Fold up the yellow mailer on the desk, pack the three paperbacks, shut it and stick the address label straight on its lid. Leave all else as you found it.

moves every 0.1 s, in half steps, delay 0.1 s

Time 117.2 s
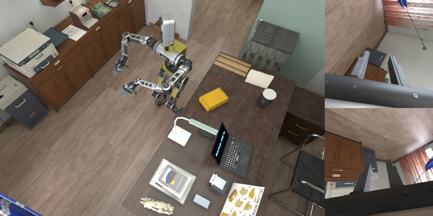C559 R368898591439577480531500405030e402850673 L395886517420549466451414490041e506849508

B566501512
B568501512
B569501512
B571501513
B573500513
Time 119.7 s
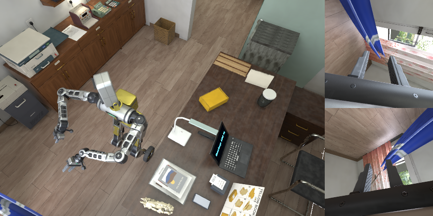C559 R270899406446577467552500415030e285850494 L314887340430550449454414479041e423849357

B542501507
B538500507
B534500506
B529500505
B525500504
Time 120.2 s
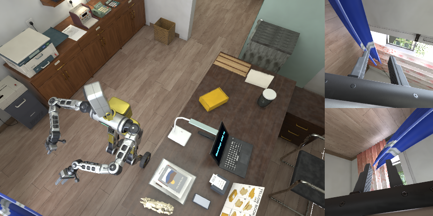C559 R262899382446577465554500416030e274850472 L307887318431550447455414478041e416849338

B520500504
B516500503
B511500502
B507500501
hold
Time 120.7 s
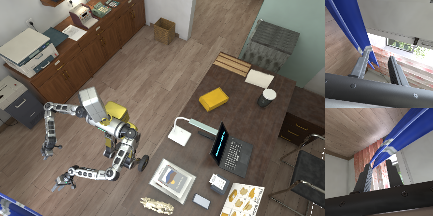C559 R258899372447577465555500417030e269850461 L304887308432550446455414477041e413849329

hold
hold
L558494466500488500500
L618490430500476500500
L648488413500470500500
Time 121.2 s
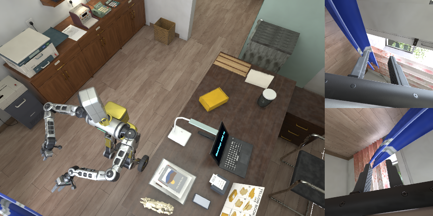C559 R257899371447577464555500417030e269850460 L308886305434550444456414476041e416849327

L646488417500470500500e611488480
L646488417500470500500e612484489
L649486416500470500500e612486498
L648488418500470500500e606488506
L646486421500470500500e602486513
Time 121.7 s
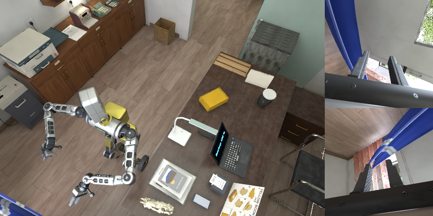C559 R258899371447577464555500417030e269850460 L347883283451549428464413465041e445847322

L649488429500470500500e599484521
L651488439500470500500
L654488452500470500500
L656490462501470498500
L660490472501470498500
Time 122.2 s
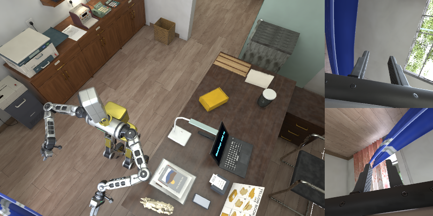C559 R258898371447577464555500417030e269850460 L386880265471549418475413457041e471844329

L660490481500470500500
L663492489500470500500
L665492497500470500500
L666492500500470500500
L666490502500472500500
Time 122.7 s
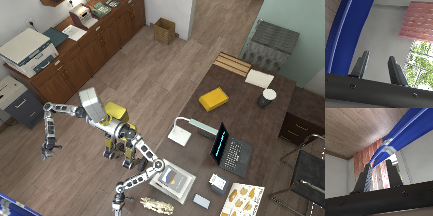C559 R258899371447577464555500417030e269850460 L430877261495550413487414451041e495842345

L663492507501472498500
L660494517501470498500
L655496528498470499500
Re501500498 L653500538498470499500e535498583
L650504552500470500500
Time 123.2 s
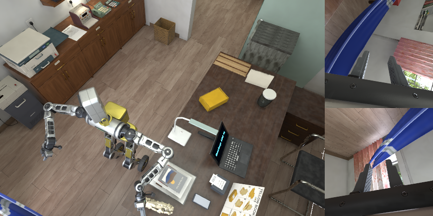C559 R258899371447577464555500417030e269850460 L473875264518549415500413450041e509839366

L645506563500470500500
L640510578500470500500
L636512587500470500500e514494600
L635512593500470500500e506498598
L633514597500470500500e500498598
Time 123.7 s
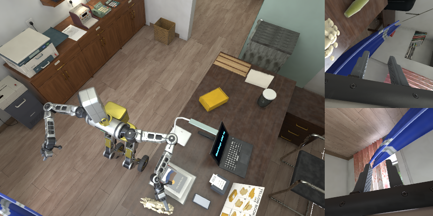C559 R258899371447577464555500417030e269850460 L511877282540549423514413452041e515838391

L632514599500472500500e494496592
L632516599500472500500e489496579
L632516599501470498500e487496569
L630516598503470499500e487498556
L625522595500470500500
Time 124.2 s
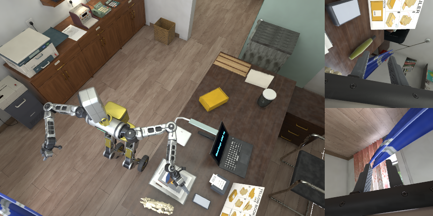C559 R258899371447577464555500417030e269851460 L547881308559549436526413457041e514838414

L617534589500470500500
L603550581500472500500
L592564573500474500500e497540507
L580580565500476500500e497556501
L569592560500476500500e499564488
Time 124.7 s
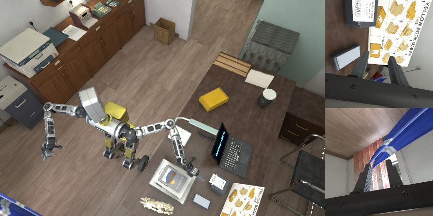C559 R258898371447577464555500417030e269850460 L576892331573549453536413465041e512842421

L561598554500476500500e495572482
L554594548500478500500
L533562529500486500500
hold
hold
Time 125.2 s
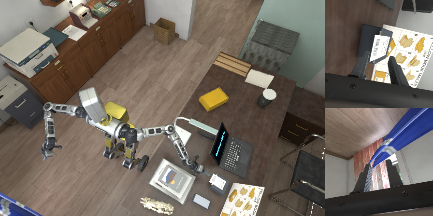C559 R258898371447577464555500417030e269850460 L592915344581549468542413473041e510858417

hold
hold
L500500500
hold
L501498503
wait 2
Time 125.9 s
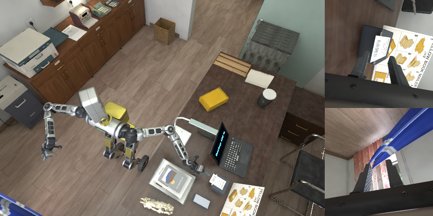C559 R258898371447577464555500417030e269850460 L592915344581549468542413473041e510858417

hold
L516514485
L531528473
L544534468
L548532479
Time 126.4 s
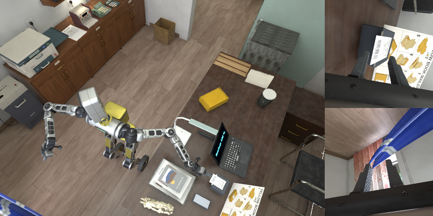C559 R258898371447577464555500417030e269850460 L596918341581549468542413473041e511860412

L532518489
L513506495
hold
hold
hold
L500500500500498500460
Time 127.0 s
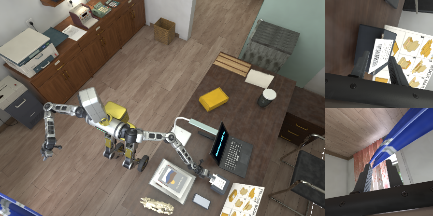C559 R258898371447577464555500417030e269850460 L602922338581549468542413473041e512863402

hold
hold
hold
L494492504
L488468506
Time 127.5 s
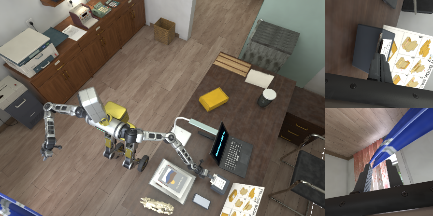C559 R258899371447577464555500417030e269850460 L602921338582548469541413474000e512863402

L483434507
L480412508
L479402508e506434543
L479400508e501440540
L484420506
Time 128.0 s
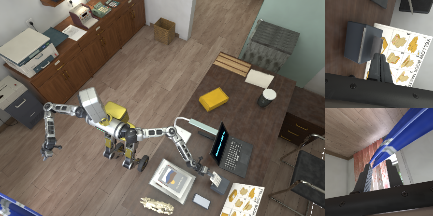C559 R258899371447577464555500417030e269851460 L598904340581549469542413473000e513850411

L494460504
hold
hold
hold
hold
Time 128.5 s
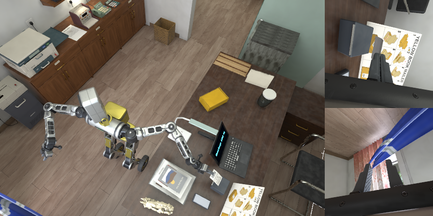C559 R258898371447577464555500417030e269850460 L595893341581549469542413474000e513844415

L458472453500514500500
L416444407500526500500
L393432385501530498500e504468482
Re500500500 L395438385501530498500e506476474
L392446388500532500500e506482469
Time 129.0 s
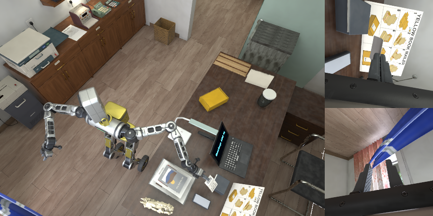C559 R258899371447577464555500417030e269850460 L581884325576549458538413467000e514839414

L385454394500532500500e506486465
L376462398500530500500e506490461
L369474404500530500500e505496452
L362484408500532500500e505500449
L359490410500532500500e503506442
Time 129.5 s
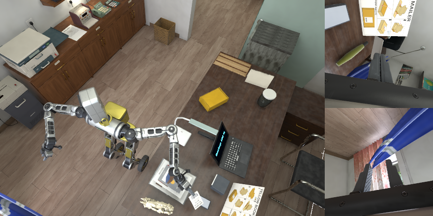C559 R258899371447577464555500417030e269851460 L549873298561549438527413458000e515835403

L358494412499530502500e500510427
L357496414499530502500e496512420
L355498417500530500500
L354498421500532500500
L352500429500532500500
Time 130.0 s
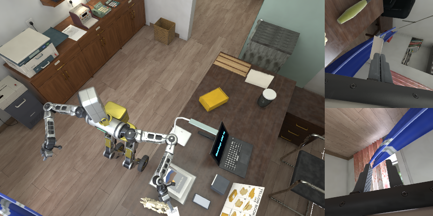C559 R258898371447577464555500417030e269850460 L511871275541549423515413452000e514837384

L350500439500530500500
L345502453500530500500
L342504464500532500500
L339508476500532500500
L336510486500530500500
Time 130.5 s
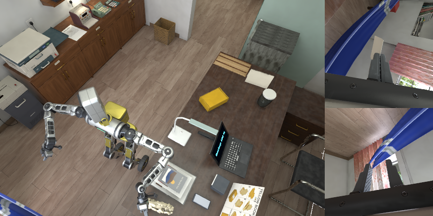C559 R258899371447577465555500417030e269850460 L471871260518550415500414450000e507839362

L334512494499530502500
L334512500499530502500
L333512502500532500500e434510429
L335512503500532500500
L338510509500530500500
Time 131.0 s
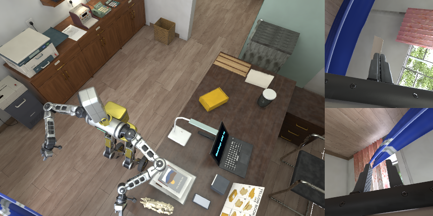C559 R258899371447577464555500417030e269850460 L426875259494550413487414452000e492843342

L341512517500530500500
L348512525500530500500
L357512534500530500500
L366512544499528502500e428508470
L372512554499526502500e428504474
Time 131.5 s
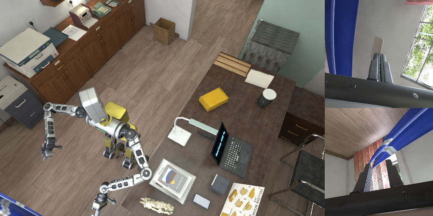C559 R258898371447577465555500417030e269851460 L385878264471550418474414457000e470847328

L379510564500524500500
L387510570500524500500
L389510573500526500500
L390512576500526500500
L389512578500524500500e422510496
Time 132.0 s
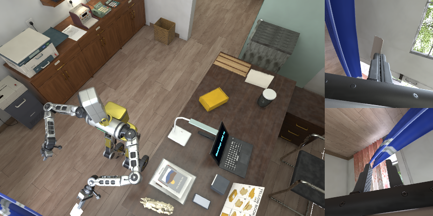C559 R258898371447577465555500417030e269851460 L353881281453549427465413464000e451849323

L391512579500524500500e420506500
L392510577500524500500e420506504
L392512577500524500500e418508509
L391510579502526501500
L398510573500524500500
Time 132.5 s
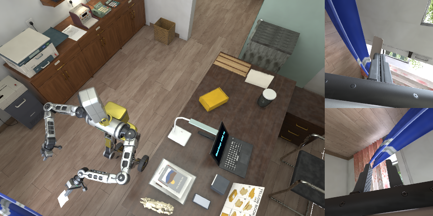C559 R258899371447577465555500417030e269851460 L324884301438549439458414473000e429851324

L437506548499514502500
L478502518
hold
hold
hold
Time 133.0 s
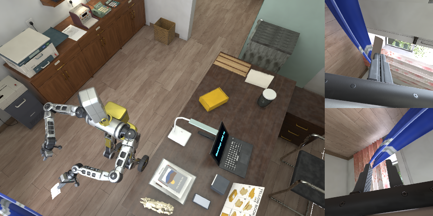C559 R258898371447577464555500417030e269851460 L310885312431549446456413478000e418853327

hold
B499500500
B496500499
B491500499
B486500498
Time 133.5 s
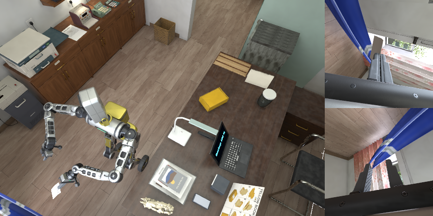C559 R258899372447577465555500417030e269851461 L310885312431549446456413478000e419853327

B480500497
B476500496
B471500495
B467500495
B462500494
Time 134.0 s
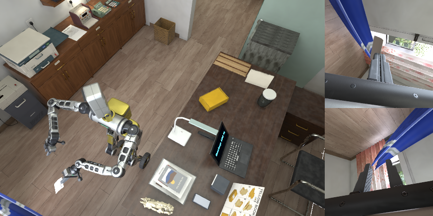C559 R262899383446577465554500416030e274851472 L314885323431549447455413478000e422853337

B458500493
B454501493
B450501492
B446501492
B442500491
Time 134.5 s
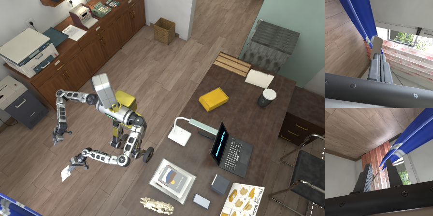C559 R271899407446577467552500415030e286851496 L321885345429549449455413480000e430853357

B439500491
B437500490
B434501489
B432501489
B429501489
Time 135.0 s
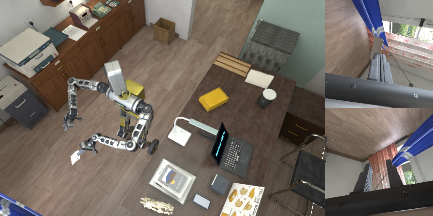C559 R285899441444577468549500413030e303851529 L333885377427549452454413481000e443853385

B428501489
B426501488
B425501488
B424500488
B423500488
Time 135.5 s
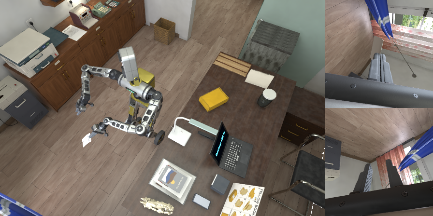C559 R304899480443577471545500411030e326851567 L349885415425549455453413483000e458853417

B423501488
B423501488
B424501488
B425501488
B426501488
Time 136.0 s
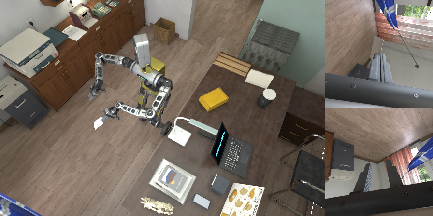C559 R325898520442577473541500409030e351851607 L367885453423549458453413485000e477853451

B427501489
B428500489
B431500489
B433501489
B436501490
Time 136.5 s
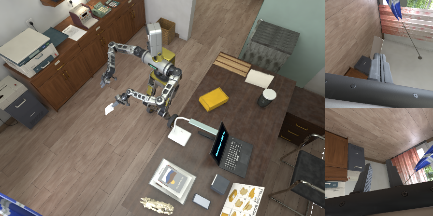C559 R347898558441577476537500407030e376851643 L386885489422549461452413487000e495853482

B438501491
B442500491
B445500491
B449500492
B452501493
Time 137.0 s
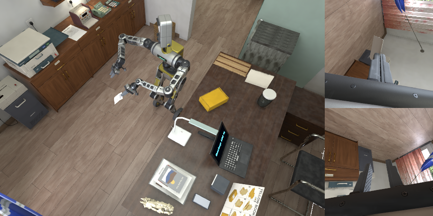C559 R366898588440577478534500406030e398851672 L403885518420549464452413489000e512853507

B456501493
B461500494
B465500494
B470500495
B474500496
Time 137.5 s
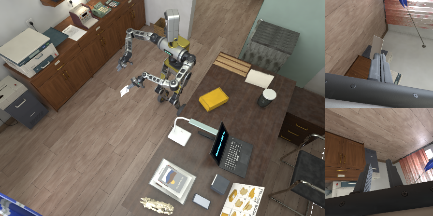C559 R380898609439577479532500405030e414851692 L415885538420549466451413490000e524853524

B479500497
B484500497
B489500498
B494500499
B498500501
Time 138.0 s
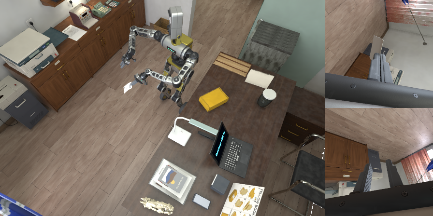C559 R387898618439577480531500405030e422851701 L421885547419549467451413491000e529853532

B500500506
B500500513
B500500520
R501500498 B500500527
L501500498 B500500534
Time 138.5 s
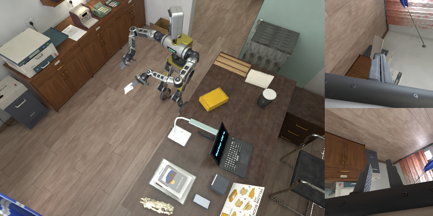C559 R388898614440577478534500406030e420851697 L424885543420549464452413489000e533853532

B500500541
B500500547
B500500553
R501500498 L501500498 B499500558
B500500563
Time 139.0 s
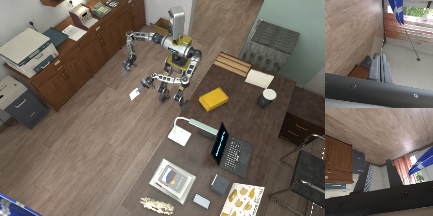C559 R394899590444577469548500412030e412851678 L441885526427549452454413482000e550853532

B500500568
B500500572
B500500576
L502500501 B500500579
R501500498 B500500582
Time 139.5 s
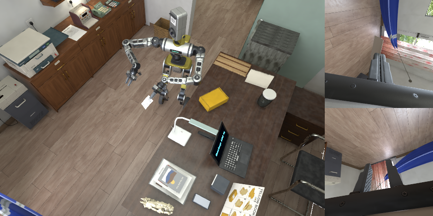C559 R411899555454577456569500427030e407851645 L473885506441549435460413471000e577853539

B500500584
B500500585
B500500586
B500500586
B500500586
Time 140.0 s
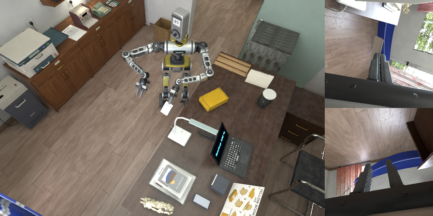C559 R443899520469577444588500452030e412851604 L518885492464549421471413460000e607853556

B500500585
B500500583
B500500581
B500500578
B500500575
